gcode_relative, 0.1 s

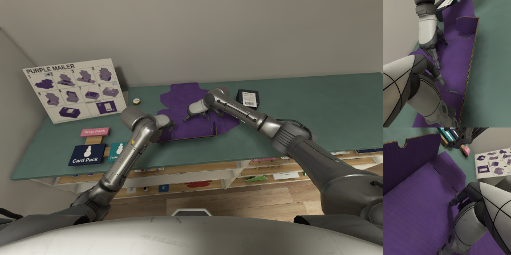R 658 -17 22, 20 5 -98, -13 99 2, 74, tips 9 -10 133, 17 112 134, 7 47 80, -11 43 72. L 513 128 84, -1 7 -100, -75 66 5, 29, tips 15 -19 122, 16 -82 124, 7 -47 80, -11 -43 72. Base. Head 0 55. Camera 128 1 704, 57 0 -82, 0 -100 0

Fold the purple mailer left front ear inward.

T1 G91 G1 X-0.5 Y-0.2 Z-5.4 A0.0 B0.0 C0.0 S73.5
T2 G91 G1 X-9.3 Y3.3 Z-2.3 A-0.1 B1.1 C3.8 S29.4
